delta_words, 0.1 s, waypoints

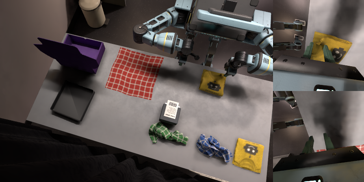R 268 1257 612, 0 100 0, -27 0 -96, 35. L 571 1255 522, 0 100 1, -28 0 -96, 35. Base. Camera 2142, -4 95 30, 100 4 0

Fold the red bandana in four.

R right 0 L right 0 ccw 1 B498441500
